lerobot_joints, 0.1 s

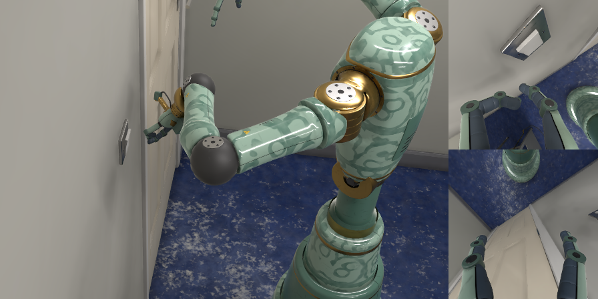R joints 114 14 -92 77 110 -98 -26, 413 5 1247, 0 0 -100, 0 100 0, 83, tips 0 -49 96, 0 49 97. L joints 89 73 -99 125 48 -86 133, 381 307 1087, 43 38 -82, -12 -87 -47, 0, tips 0 0 96, 0 -7 72. Torso joints 512. Camera -386 1203 2199, 39 -61 -69, -80 -59 6
{"right_j1.pos": 113.6, "right_j2.pos": 13.8, "right_j3.pos": -92.2, "right_j4.pos": 76.6, "right_j5.pos": 110.0, "right_j6.pos": -97.8, "right_j7.pos": -26.3, "right_grip.pos": 100, "right_thumb_x.pos": 0.0, "right_thumb_y.pos": -49.5, "right_thumb_z.pos": 96.5, "right_index_x.pos": 0.0, "right_index_y.pos": 49.0, "right_index_z.pos": 96.9, "left_j1.pos": 89.4, "left_j2.pos": 72.8, "left_j3.pos": -98.6, "left_j4.pos": 124.8, "left_j5.pos": 48.1, "left_j6.pos": -85.8, "left_j7.pos": 133.1, "left_grip.pos": 0, "left_thumb_x.pos": 0.0, "left_thumb_y.pos": 0.4, "left_thumb_z.pos": 96.5, "left_index_x.pos": 0.0, "left_index_y.pos": -7.5, "left_index_z.pos": 71.6, "t1.pos": 511.6}

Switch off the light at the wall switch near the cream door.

{"right_j1.pos": 113.6, "right_j2.pos": 13.8, "right_j3.pos": -92.2, "right_j4.pos": 76.6, "right_j5.pos": 110.1, "right_j6.pos": -97.8, "right_j7.pos": -26.3, "right_grip.pos": 100, "right_thumb_x.pos": 0.0, "right_thumb_y.pos": -49.5, "right_thumb_z.pos": 96.5, "right_index_x.pos": 0.0, "right_index_y.pos": 49.0, "right_index_z.pos": 96.9, "left_j1.pos": 85.7, "left_j2.pos": 68.2, "left_j3.pos": -101.5, "left_j4.pos": 124.7, "left_j5.pos": 34.9, "left_j6.pos": -86.5, "left_j7.pos": 137.3, "left_grip.pos": 0, "left_thumb_x.pos": 0.0, "left_thumb_y.pos": 0.4, "left_thumb_z.pos": 96.5, "left_index_x.pos": 0.0, "left_index_y.pos": -7.7, "left_index_z.pos": 71.2, "t1.pos": 511.6}
